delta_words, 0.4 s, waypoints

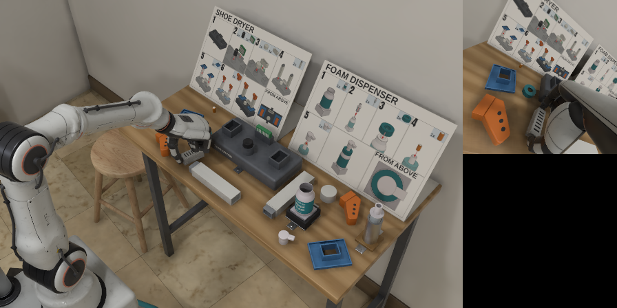R -159 1140 1107, 0 100 0, 84 0 53, 41, tips 21 24 176, 21 109 178, 9 62 96, -14 57 85, -30 57 77. Base. Camera 1966, -2 72 69, 100 3 0

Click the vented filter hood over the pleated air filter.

R up 5 close 15t502524496i502477496m500500495r499501495l500501496 B500500500
